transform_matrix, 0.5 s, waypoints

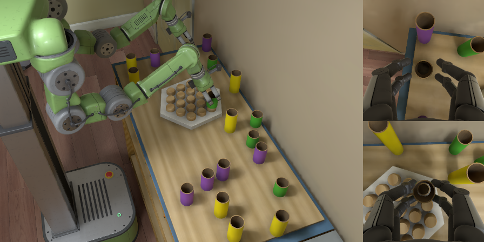R 620 -88 110, 43 -1 -90, 1 -100 1, 28, tips 19 -21 146, 18 23 146, -18 23 146, -18 -21 146. L 653 323 92, 46 5 -89, 12 -99 0, 52, tips 18 34 147, 18 -34 147, -18 -34 147, -18 34 147. Base. Camera 146 -1099 1165, 22 64 -74, 95 -32 0
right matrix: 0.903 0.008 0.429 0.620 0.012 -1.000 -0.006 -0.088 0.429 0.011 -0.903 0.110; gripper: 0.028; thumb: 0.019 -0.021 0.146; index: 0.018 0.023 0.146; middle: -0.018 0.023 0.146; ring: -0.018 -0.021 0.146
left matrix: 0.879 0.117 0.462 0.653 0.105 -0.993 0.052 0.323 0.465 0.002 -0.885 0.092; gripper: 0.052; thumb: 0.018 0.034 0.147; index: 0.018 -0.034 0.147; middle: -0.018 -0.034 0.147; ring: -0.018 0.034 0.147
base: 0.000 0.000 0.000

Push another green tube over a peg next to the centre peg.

right matrix: 0.901 0.008 0.434 0.620 0.016 -1.000 -0.015 -0.088 0.434 0.021 -0.901 0.083; gripper: 0.012; thumb: 0.019 -0.010 0.143; index: 0.018 0.009 0.142; middle: -0.018 0.008 0.141; ring: -0.018 -0.008 0.141
left matrix: 0.878 0.118 0.464 0.653 0.105 -0.993 0.053 0.322 0.467 0.003 -0.884 0.065; gripper: 0.033; thumb: 0.018 0.023 0.147; index: 0.018 -0.025 0.147; middle: -0.018 -0.025 0.147; ring: -0.018 0.025 0.147
